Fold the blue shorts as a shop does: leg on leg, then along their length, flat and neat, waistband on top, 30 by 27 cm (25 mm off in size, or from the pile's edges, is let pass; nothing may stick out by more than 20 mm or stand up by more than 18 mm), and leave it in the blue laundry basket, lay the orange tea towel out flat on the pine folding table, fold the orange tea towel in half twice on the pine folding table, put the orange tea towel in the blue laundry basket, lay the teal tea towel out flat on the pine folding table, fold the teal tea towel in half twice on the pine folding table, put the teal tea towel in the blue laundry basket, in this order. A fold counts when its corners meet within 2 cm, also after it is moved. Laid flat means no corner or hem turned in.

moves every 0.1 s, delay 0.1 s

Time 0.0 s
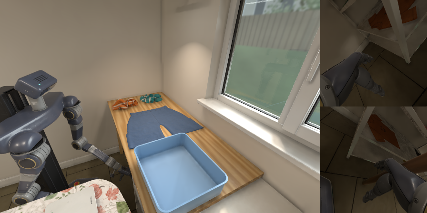C527 R402800379500600500600500508096t515488623i521606624m504606625r487607622l472604602e316700371 L426793461500600500400500492096t515512623i521394624m504394625r487393622l472396602e333707482

hold
B497503505
B489509518
B478517535
L498499501 B469524550
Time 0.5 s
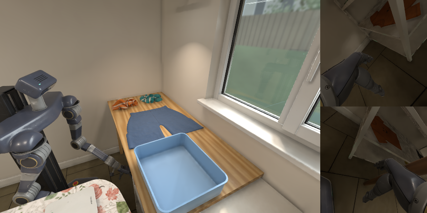C527 R400800387499600500599500513096t515488623i521606624m504606625r487607622l472604602e314700374 L419793470499600500401500487096t515512623i521394624m504394625r487393622l472396602e325707486

B463528560
B460530565
B461529563
B465526556
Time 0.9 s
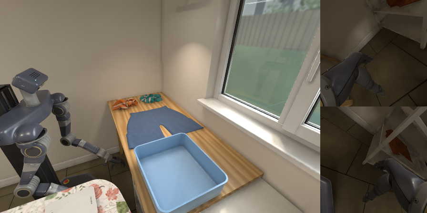C527 R387800413500600500595500532096t515488623i521606624m504606625r487607622l472604602e306700384 L390793498500600500405500468096t515512623i521394624m504394625r487393622l472396602e296707496

B473520544
R500500499 B483513529
B493505512
hold
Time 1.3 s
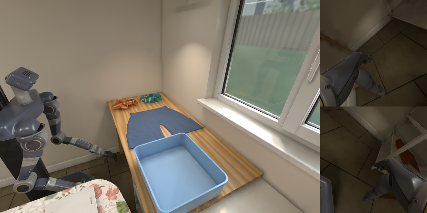C527 R379800424500600500591500541096t515488623i521606624m504606625r487607622l472604602e301700388 L374792510500600500409500459096t515512623i521394624m504394625r487393622l472396602e280707498

R501501500
hold
hold
L499499500
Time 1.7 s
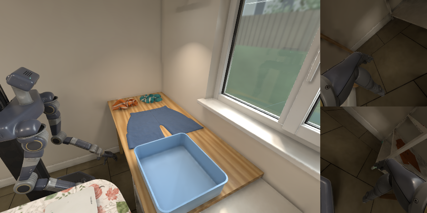C527 R380800424500600500591500541096t515488623i521606624m504606625r487607622l472604602e302700388 L375793509500600500409500459096t515512623i521394624m504394625r487393622l472396602e281707498

hold
hold
hold
R500497500 L500497500
R500494500e500494500 L500494500e500494500
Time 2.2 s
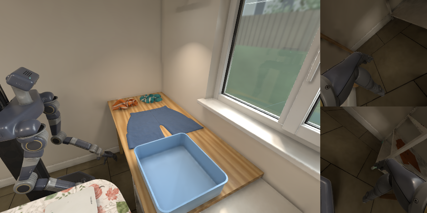C527 R379799424500600500591500541096t515488623i521606624m504606625r487607622l472604602e301700388 L375792509500600500409500459096t515512623i521394624m504394625r487393622l472396602e280707498

R499490500e501489500 L499490500e501489500
R500486500e501485500 L500486500e501485500
R500482500e500482500 L500482500e500482500
R500479500e499480500 L500478500e499480500
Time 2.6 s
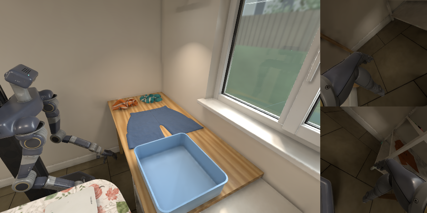C527 R380793424500600500591500541096t515488623i521606624m504606625r487607622l472604602e302693388 L375786509500600500409500459096t515512623i521394624m504394625r487393622l472396602e281701498

R499476500e497479500 L499475500e498480500
R499475500e497479500 L499475500e498480499
R499477500e498479500 L499477500e499480499
R499479500e500480500 L500479500e500480500
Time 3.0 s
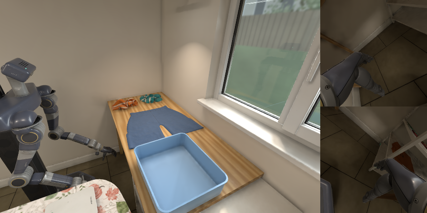C527 R379783424500600500591500541096t515488623i521606624m504606625r487607622l472604602e300684388 L375775509500600500409500459096t515512623i521394624m504394625r487393622l472396602e280692498

R500480500e501480500 L500480500e501480500
R500480500e501480500 L500480500e501480500
R500480500e501480500 L500481500e501480501
R500480500e500480500 L500480500e500480501
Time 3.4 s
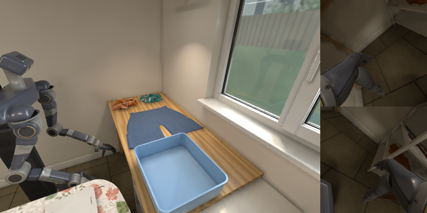C527 R379775424500600500591500541096t515488623i521606624m504606625r487607622l472604602e300677388 L375768509500600500409500459096t515512623i521394624m504394625r487393622l472396602e280685498

R499480500e500480500 L499480500e500480500
R499479500e500480500 L499479500e499480499
R499480500e500480500 L499479500e500480500
R500481499e501480500 L500480500e500480500
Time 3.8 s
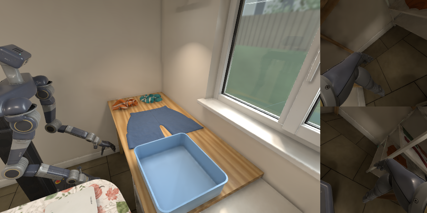C527 R379765424500600500591500541096t515488623i521606624m504606625r487607622l472604602e300666388 L375758509500600500409500459096t515512623i521394624m504394625r487393622l472396602e280674498

R500479500e500480500 L500480500e500480500
R500479500e500480500 L500480500e500480500
R499481500e501480500 L499480499e500480500
R499480500e500480500 L499479500e500480500
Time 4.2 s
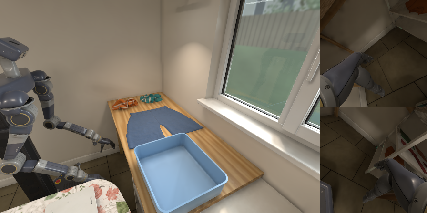C527 R379756424500600500591500541096t515488623i521606624m504606625r487607622l472604602e301657388 L375749509500600500409500459096t515512623i521394624m504394625r487393622l472396602e280665498

R500480500e500480500 L499480500e500480500
R499480499e500480500 L500480500e500480500
R499479500e500480500 L500479500e500480500
R500479500e500480500 L500479500e500480500
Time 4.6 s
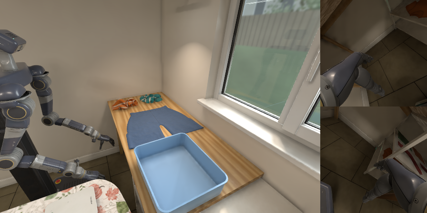C527 R379748424500600500591500541096t515488623i521606624m504606625r487607622l472604602e301650388 L375741509500600500409500459096t515512623i521394624m504394625r487393622l472396602e280658498

R500480500e500480500 L499480500e500480500
R499480500e500480500 L499480500e500480500
R499480500e500480500 L499480499e500480500
R500480500e500480500 L499480500e500480500
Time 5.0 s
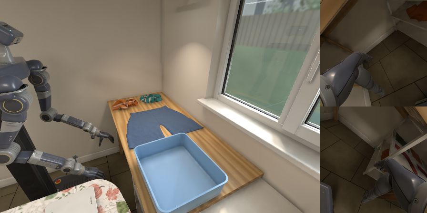C527 R379739424500600500591500541096t515488623i521606624m504606625r487607622l472604602e301641388 L375732509500600500409500459096t515512623i521394624m504394625r487393622l472396602e280649498

R500480500e500480500 L499480500e500480500
R499480500e500480500 L500480500e500480500
R499480500e500480500 L500480500e501480500
R499482499e502481500 L500482500e501480501
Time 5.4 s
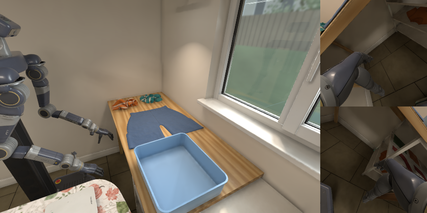C527 R379729424500600500591500541096t515488623i521606624m504606625r487607622l472604602e301630388 L375722509500600500409500459096t515512623i521394624m504394625r487393622l472396602e280638498

R500486499e504482500 L499486500e503480502
R500490500e503487501 L499490500e502486501
R500494500e501494500 L499494500e500493500
hold
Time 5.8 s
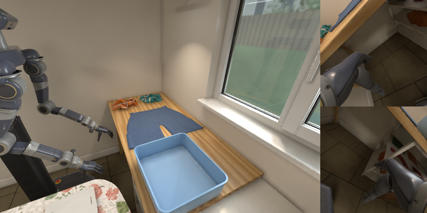C527 R380725424500600500591500541096t515488623i521606624m504606625r487607622l472604602e302625388 L375718509500600500409500459096t515512623i521394624m504394625r487393622l472396602e281632498

R499499500
hold
hold
R503479501t500502501i500498501m500498500r500498500l500498501 L495481502t500498501i500502501m500502500r500503500l500502501
R507460503t500510501i500490501m500489500r500489500l500492504 L490464504t500490501i500510501m500511500r500511500l500508504
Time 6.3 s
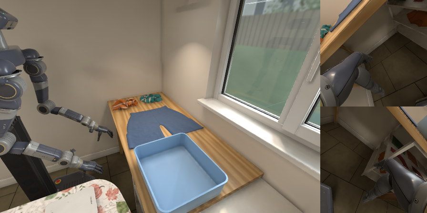C527 R380724424499600500591501541096t515488623i521606624m504606625r487607622l472604602e302625388 L375717509500600500409500459096t515512623i521394624m504394625r487393622l472396602e281632498

R509454504t500511501i500489501m500488500r500488500l500492504 L488458505t500489501i500511501m500512500r500512500l500508504
R509455504t500514500i500488500m500488500r500489500 L489459506t500487500i500512500m500512500r500512500
R511455504t500512500i500489500m500488500r500488500l501495503 L492460507t500488500i500511500m500512500r500512500l501505503
R513456505t500504500i500498500m500498500r500494500l501494503 L494460508t500496500i500502500m500502500r500506500l501506503
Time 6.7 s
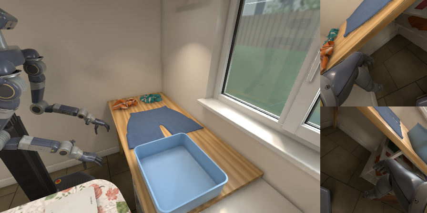C527 R385702426500600500591500541072t515504624i521590625m504591625r488592622l472596607e295621388 L370696512500600500409500459072t515497624i521410625m504409625r488409622l472404607e270630494

R513457506500499500500t500514500i500492500m500494500r500493500l501491502 L495460508500499500500t500485500i500508500m500505500r500506500l501509503
R513457506t500502500i500501500m500499500r500497500l500497501 L495461509t500498500i500499500m500501500l500503501
R514458506t500512500i500495500m500496500l500497500 L496462509t500488500i500506500m500504500l500503500
R515458506t500497500i500499500m500497500 L497461510t500503500i500501500m500503500
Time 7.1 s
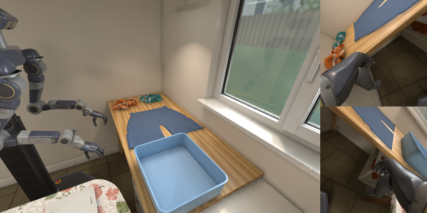C527 R391683429500600500591500541060t515512624i521587626m504587625r488585622l473589609e296622389 L368679516500600500409500458060t515488624i521414626m504413625r488415622l473411609e267629492

R515458506 L498461511t500495500i500503500m500502500l500502500
R516459506 L498462511t500505500i500500499m500502500
R517460507 L499462512i500500499m500501500
R517460508 L500462512i500499500
